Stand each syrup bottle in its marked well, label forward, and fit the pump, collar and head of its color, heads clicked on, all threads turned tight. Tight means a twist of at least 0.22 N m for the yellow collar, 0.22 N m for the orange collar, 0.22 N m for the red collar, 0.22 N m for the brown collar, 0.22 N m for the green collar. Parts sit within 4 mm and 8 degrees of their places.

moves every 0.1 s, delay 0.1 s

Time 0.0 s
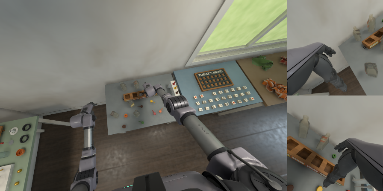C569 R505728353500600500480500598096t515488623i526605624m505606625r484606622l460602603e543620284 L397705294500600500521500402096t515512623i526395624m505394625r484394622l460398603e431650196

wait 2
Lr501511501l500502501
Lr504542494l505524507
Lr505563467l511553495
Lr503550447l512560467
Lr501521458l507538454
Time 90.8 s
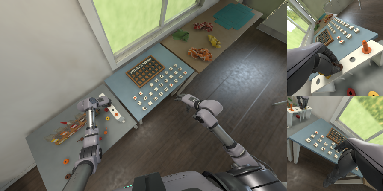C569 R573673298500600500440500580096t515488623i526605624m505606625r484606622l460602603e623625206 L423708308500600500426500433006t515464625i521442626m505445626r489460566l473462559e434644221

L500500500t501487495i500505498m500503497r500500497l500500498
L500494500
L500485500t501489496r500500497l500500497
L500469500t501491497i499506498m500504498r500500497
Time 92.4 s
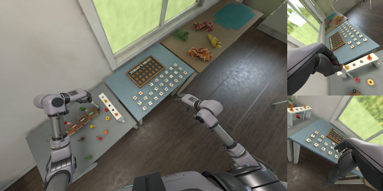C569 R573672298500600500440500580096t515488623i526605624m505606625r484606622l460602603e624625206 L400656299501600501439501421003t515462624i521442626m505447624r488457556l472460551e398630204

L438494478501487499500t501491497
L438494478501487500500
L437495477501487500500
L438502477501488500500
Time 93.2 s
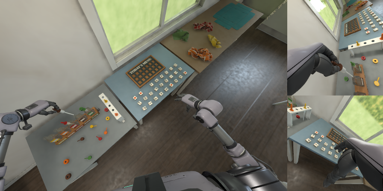C569 R573673298500600500440500580096t515488623i526605624m505606625r484606622l460602603e623625206 L355657283502600503468504405003t515462624i521441625m505447625r488457556l472460551e377602185

L499503499500499501500t501491497i499508498
hold
L501500500
L501500501
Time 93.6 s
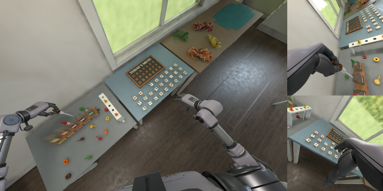C569 R573673298500600500440500580096t515488623i526605624m505606625r484606622l460602603e623625206 L354659282501600503469503405003t515462624i521441626m505447625r488457556l472460551e377603185

hold
L499501500500500498500
L499504499501500496500
L499508499501500496500
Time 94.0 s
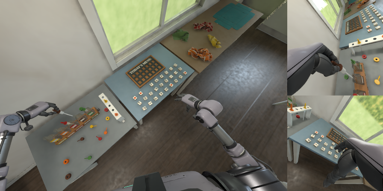C569 R573673298500600500440500580096t515488623i526605624m505606625r484606622l460602603e623625206 L354659283503600503469504405003t515462624i521441626m505447625r488457556l472460551e377603186

L499513499500501497500
L500519500500500498500
L500524500500500499500
L499533499
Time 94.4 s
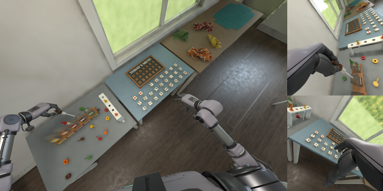C569 R573673298500600500440500580096t515488623i526605624m505606625r484606622l460602603e623625206 L354665282507600504469506405003t515462624i521441626m505447625r488457556l472460551e380609188

L499541500
L500544501
L501544500t502490497i499509497
L500543500t502488496i499510496
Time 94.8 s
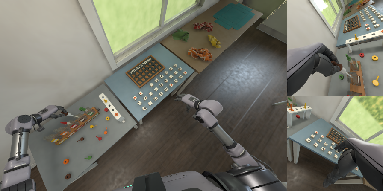C569 R573673298500600500440500580096t515488623i526605624m505606625r484606622l460602603e623625206 L354682282507600504469506405003t515462624i521441626m505447625r488457556l472460551e387620195

L500541500t502487496m500503499
L500535500i499510496
L500529500
L499520500
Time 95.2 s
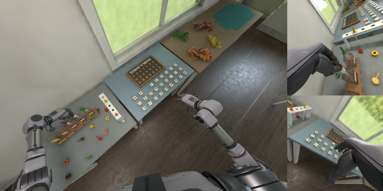C568 R573673298500600500440500580096t515488623i526605624m505606625r484606622l460602603e623625206 L354698282507600504469506405003t515462624i521442625m505447625r488457556l472460551e393625204

L500514500
L500507500
hold
hold
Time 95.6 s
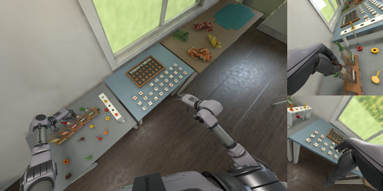C569 R573673298500600500440500580096t515488623i526605624m505606625r484606622l460602603e623625206 L354703282507600504469506405003t515462624i521442625m505447625r488457556l472460551e394625206

hold
hold
hold
L500501499500499500500t501493498i500506498m500501499
Lt500499500i500501500m500501500
